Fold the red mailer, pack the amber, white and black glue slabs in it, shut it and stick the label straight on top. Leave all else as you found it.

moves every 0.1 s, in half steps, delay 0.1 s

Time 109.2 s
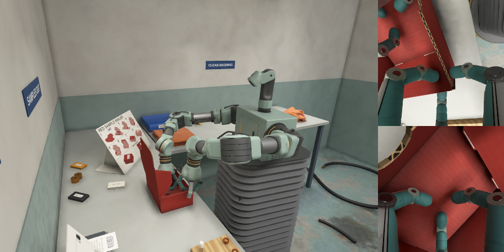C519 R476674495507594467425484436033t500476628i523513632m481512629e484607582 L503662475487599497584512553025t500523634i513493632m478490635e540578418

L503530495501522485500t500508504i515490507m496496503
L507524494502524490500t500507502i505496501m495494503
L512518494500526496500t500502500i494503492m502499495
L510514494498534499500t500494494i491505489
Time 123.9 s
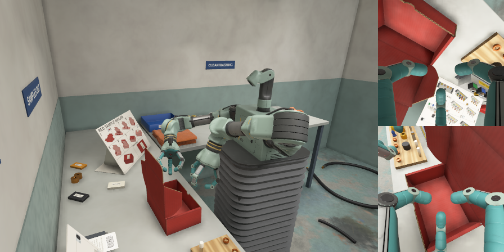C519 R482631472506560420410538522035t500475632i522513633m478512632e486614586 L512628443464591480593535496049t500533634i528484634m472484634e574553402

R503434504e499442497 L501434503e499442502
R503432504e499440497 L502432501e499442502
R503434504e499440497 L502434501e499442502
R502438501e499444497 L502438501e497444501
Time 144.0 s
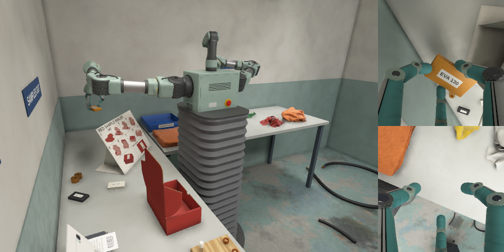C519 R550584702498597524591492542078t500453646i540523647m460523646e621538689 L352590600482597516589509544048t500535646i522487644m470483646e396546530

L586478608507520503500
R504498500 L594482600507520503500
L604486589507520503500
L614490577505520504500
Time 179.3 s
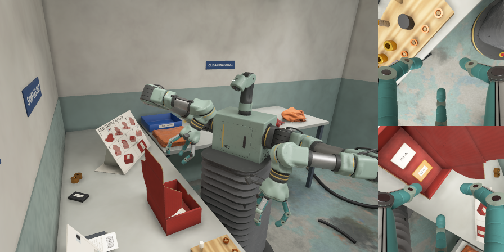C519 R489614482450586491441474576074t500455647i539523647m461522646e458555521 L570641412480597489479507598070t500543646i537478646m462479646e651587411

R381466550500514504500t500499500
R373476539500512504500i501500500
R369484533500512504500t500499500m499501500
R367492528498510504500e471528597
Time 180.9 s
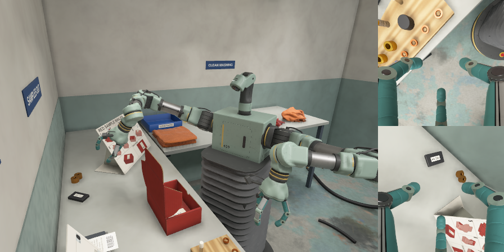C519 R405621492443582503461471587080t500452647i541524647m459524646e440572561 L570641412480597489479507598070t500543646i537478646m462479646e651587411

R407588467
R414594466499504502500
R419598466i501500500
R424602464496504503500
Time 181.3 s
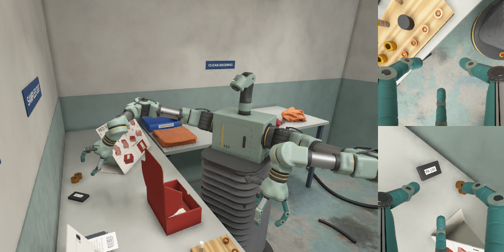C519 R388636487442581504464470588080t500452647i542524646m458524646e438581553 L570641412480597489479507598070t500543646i537478646m462479646e651587411

R430598465
R453570473
hold
R497510492499500502500
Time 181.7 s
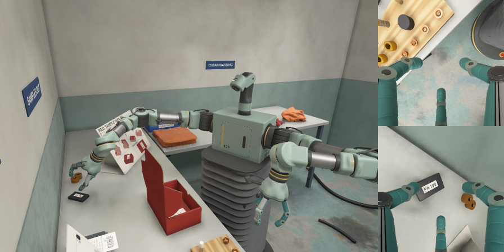C519 R376652482442581505466470589081t500452647i542524646m458524646e438592543 L570641412480597489479507598070t500543646i537478646m462479646e651587411

hold
hold
hold
hold
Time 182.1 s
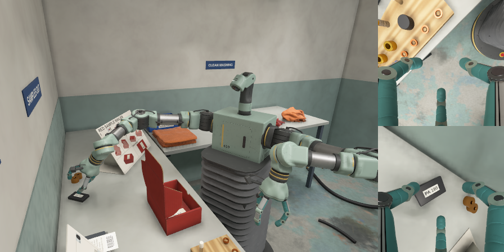C519 R375653481441581505466470589081t500452647i542524646m458524646e438593542 L570641412480597489479507598070t500543646i537478646m462479646e651587411

hold
R504498500
hold
hold
hold
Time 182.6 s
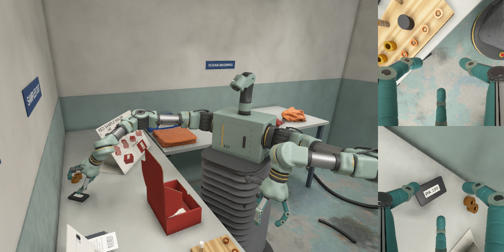C519 R375654480441581505466470589081t500452647i542524646m458524646e438594542 L570641412480597489479507598070t500543646i537478646m462479646e651587411

hold
R483528507
R466556510498502499500
R458568513
R464558510
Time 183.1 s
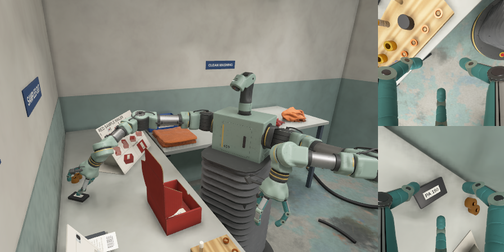C519 R373658481441581505467470589081t500452647i542524646m458524646e438596541 L570641412480597489479507598070t500543646i537478646m462479646e651587411

R474544508
R482534505500500500500i499500500m501500500
R490520502t500504500i494497500m505497500
R497510501t500503500i497499500m503498500
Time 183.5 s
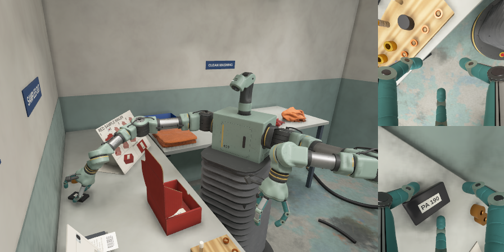C519 R368667482442581505467471590081t500452647i542524646m458524646e438603538 L570641412480597489479507598070t500543646i537478646m462479646e651587411

R502502501t500506499i493496499m507496499
R505502503t500514497i483490496m517490496
Rt500523494i473484491m527485491
R505500503t500525493i472484489m528484489
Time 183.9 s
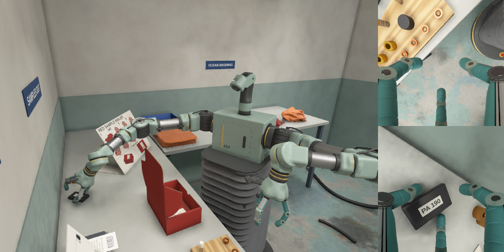C519 R367669482442581505467471590064t500458646i534520646m466520645e439604537 L570641412480597489479507598070t500543646i537478646m462479646e651587411

Rt500496502i510506503m492502502
Rt500493503m485500504
Rt500492503m481499504
Rt500497502i508504502m491499502
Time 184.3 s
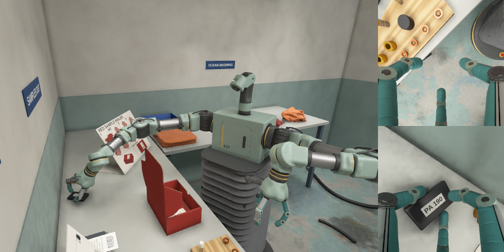C519 R368669482442581505467471590053t500462646i525515644m470521646e439604537 L570641412480597489479507598070t500543646i537478646m462479646e651587411

Rt500498501m501499500
Rt500503499i496498500m505498499
R502502501t500508498i491495499m510495498
Rt500512497i486492497m515492496
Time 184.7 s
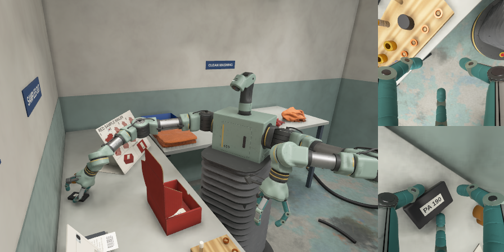C519 R368669482442581505467471590063t500460647i533519646m464520647e439604537 L570641412480597489479507598070t500543646i537478646m462479646e651587411

Rt500517495i480489493m520489493
Ri486492494m517488494
Ri491495496m514486494
R504496502t500511497i500500501m508485496
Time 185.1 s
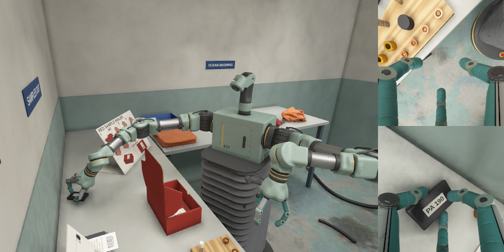C519 R368669482442581505467471590041t500467646i515509641m474522645e439604537 L570641412480597489479507598070t500543646i537478646m462479646e651587411

Rt500508498i505503503m504486497
R505494503t500506498i508504503m501487498
R510480502t500505499i508505503m499489499
R520462501t500504499i507504502m500491499
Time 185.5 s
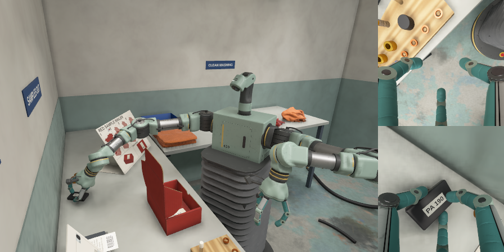C519 R368669482442581505467471590043t500466646i517510643m472520646e439604537 L570641412480597489479507598070t500543646i537478646m462479646e651587411

R531438499t500507499i502501501m505490498
R541426497t500511497i495497498m512489496
R534438498t500513496i492495496m515488494
hold
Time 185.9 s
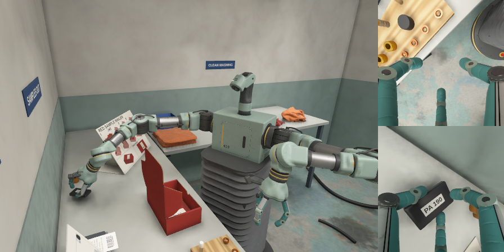C519 R372661481442581505467471590048t500465646i522512644m468518646e438598540 L570641412480597489479507598070t500543646i537478646m462479646e651587411

R508486502t500514496i495497498m514486494
R504496502t500513497i499499501m511486496
Rt500512497i501501502m510486496
Rt500510498i503502502m508487497
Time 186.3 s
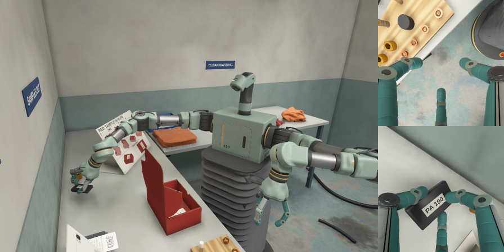C519 R374657481442581505467471590041t500466646i514508641m471519646e438596542 L570641412480597489479507598070t500543646i537478646m462479646e651587411

R507474503500498500500t500507498i505503502m506489497
R517432506501494498500t500505499i507504503m504491499
R529394509501490498500t500504499i507504503m503493499
R539374512499486497500m503494499
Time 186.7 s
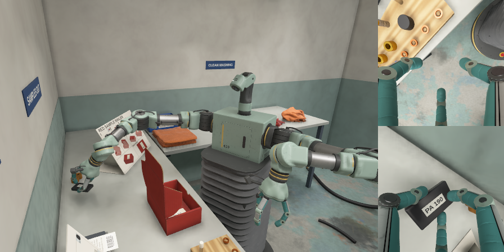C519 R375654481442581505466471589045t500466647i519511644m470519646e437593543 L570641412480597489479507598070t500543646i537478646m462479646e651587411

R548370512499486497500
R553372510500484496500t500506498i500500499m505493498
R558376508502484496500t500507498i499499499m507492498
R565380509502484496500i498499499
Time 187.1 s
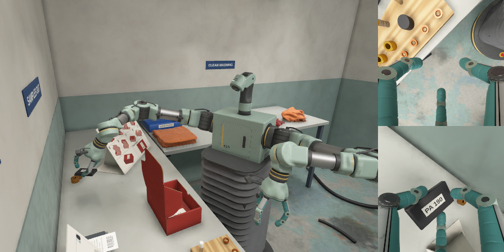C519 R382633483443582499458472586050t500466647i523513645m468519647e438581550 L570641412480597489479507598070t500543646i537478646m462479646e651587411

R572384508502484496500t500508498i497498499m510490497
R580386509502484496500i496498499
R587392508502484496500
R594398507502484496500i499500500m508490497
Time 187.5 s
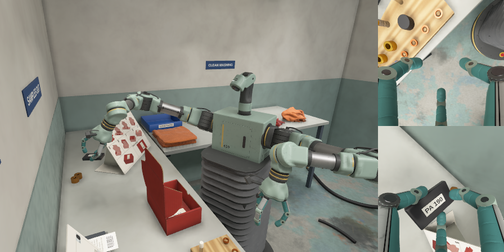C519 R394614484445583495449472582047t500466646i521512644m469519647e441570556 L570641412480597489479507598070t500543646i537478646m462479646e651587411

R601410506500482496500t500507498i501501500m507491497
R609418508500482496500t500506499i503502501m505492498
R616430509500484496500i504502501m504492498
R621438507501486498500t500505499
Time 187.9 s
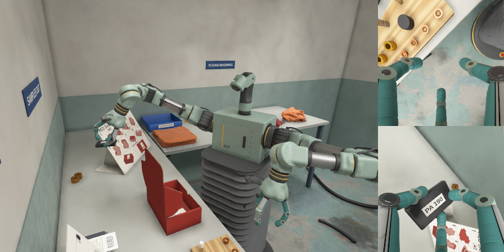C519 R410598484447584489441473576047t500466646i520512644m469519647e445561560 L570641412480597489479507598070t500543646i537478646m462479646e651587411

R624446504501488498500
R628454501501490498500t500506498i500499500m506493498
R631462498502490496500t500508498i498499499m508492497e521464479
R633472499502490496500m508491497
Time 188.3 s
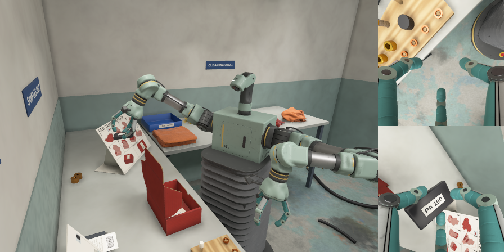C519 R431589485449585485435473571049t500465647i523513645m468518647e449553562 L570641412480597489479507598070t500543646i537478646m462479646e651587411

R634482497501490498500t500508498i497499499m509491497
R634496497501490498500
R632512497501490498500
R631526496500490496500m508491497
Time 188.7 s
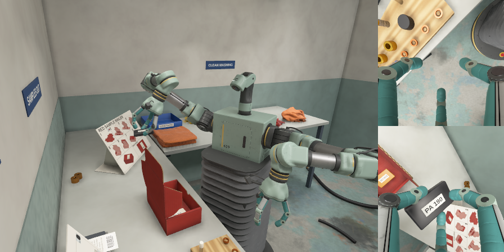C519 R453586484450585483431473567047t500466647i520512644m469519647e453547557 L570641412480597489479507598070t500543646i537478646m462479646e651587411

R623542492500490496500i501500500m507491497
R612556483500490496500
R590576474502490496500t500507499i502501501m506492498
R564596464501490498500
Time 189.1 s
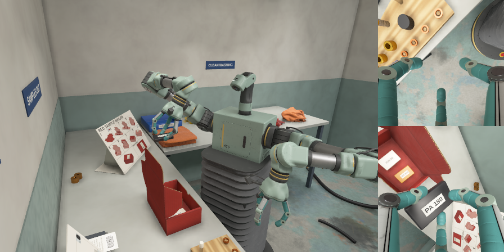C519 R474592482453586480427474563047t500466647i520512644m469519647e455546546 L570641412480597489479507598070t500543646i537478646m462479646e651587411

R539612461499492497500t500507498
R523622462499492497500
R511626468499494497500t500506498i501501500m505493498e478584430
R504628473501494498500t500505499i502501501m504493499e476590438
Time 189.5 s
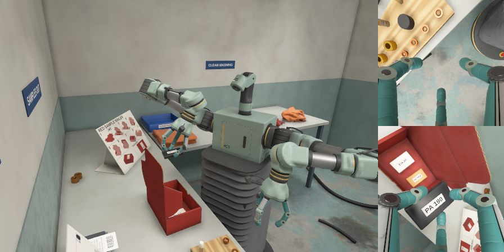C519 R483610475454586478423474559048t500466647i522512645m469519647e454553531 L570641412480597489479507598070t500543646i537478646m462479646e651587411

R496630476499494497500i501501500m505493498
R491630478499494497500t500507499i499500500m507492498
R489606486t500507498
R494564495500496500500
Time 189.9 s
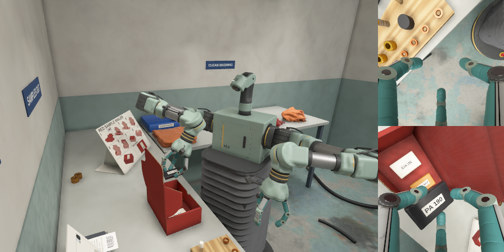C519 R483632470456587477421475556049t500465647i523513645m468519647e451568521 L570641412480597489479507598070t500543646i537478646m462479646e651587411

R498526499t500506498i501500500m506493498
Rm505493498
Rt500505499
Rm506493498
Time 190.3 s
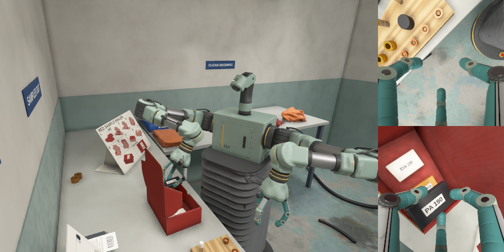C519 R482640469456587476420475555049t500466647i522513645m468519647e450574519 L570641412480597489479507598070t500543646i537478646m462479646e651587411

Rt500507498i499499499m507492497
Rm508491497
R497496505
Ri499499500
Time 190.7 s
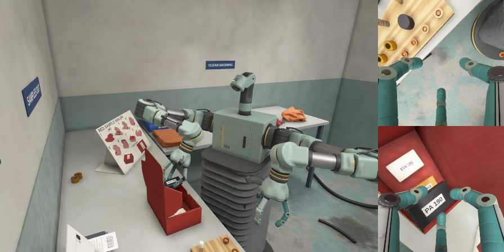C519 R482641469456587476420475555048t500466647i522513644m469519647e450574519 L570641412480597489479507598070t500543646i537478646m462479646e651587411

R497496505t500508498i498499500
Rm508491497
hold
hold
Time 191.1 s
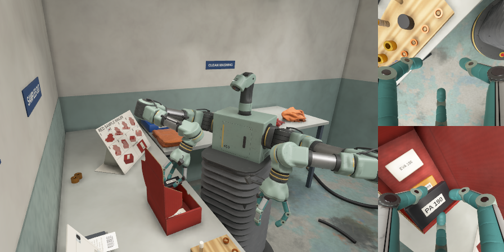C519 R481640469456587476420475555047t500466647i520512644m469519646e449574520 L570641412480597489479507598070t500543646i537478646m462479646e651587411

R495534502t500507498i501501500m507492498
R488568501t500506498m506492498
R485590499t500506499i502502501
R485588499i502501501
R487574498t500507498i499500500m507491497
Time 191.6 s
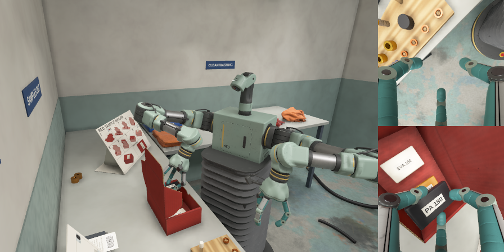C519 R480649469456587476420475555048t500466647i521512644m469519647e448580518 L570641412480597489479507598070t500543646i537478646m462479646e651587411

R491560500
R492550498t500507498i500499500m507492498
R492544498t500505499i501500500m505494499
R494530499t500502500i501500500m502498500
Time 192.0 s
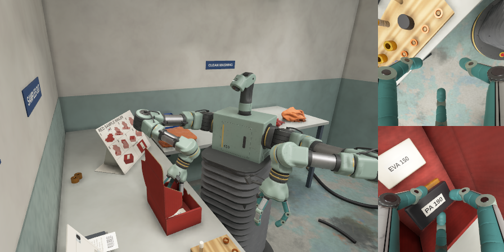C519 R478661468456587476420475555047t500466647i521512644m469519646e447588517 L570641412480597489479507598070t500543646i537478646m462479646e651587411

Rt500499500i501501500m499500500
Rt500498500i502502500m498501500
Rt500497500i503502501m497501500
R500498504t500496500i504503501m497502500
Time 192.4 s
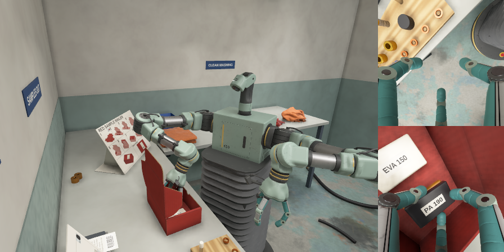C519 R477665468456587476420475555051t500464647i522513645m467520647e447591517 L570641412480597489479507598070t500543646i537478646m462479646e651587411

Rt500493500i512507502m493504500
Ri512507501m496502500
Ri511506501
hold
